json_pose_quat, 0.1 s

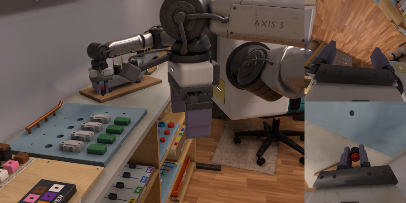R 440 -445 996, 0 0 -100, 98 18 0, 22. L 283 440 1239, 0 0 -100, 0 -100 0, 94. Base. Camera 417 944 1476, -13 -92 -37, -99 16 -5
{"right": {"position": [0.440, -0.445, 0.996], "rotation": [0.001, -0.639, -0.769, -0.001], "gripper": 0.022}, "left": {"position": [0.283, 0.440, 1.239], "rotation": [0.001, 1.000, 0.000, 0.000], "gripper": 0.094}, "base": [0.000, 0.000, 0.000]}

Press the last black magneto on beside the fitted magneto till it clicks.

{"right": {"position": [0.446, -0.495, 1.017], "rotation": [0.000, -0.639, -0.769, 0.000], "gripper": 0.000}}
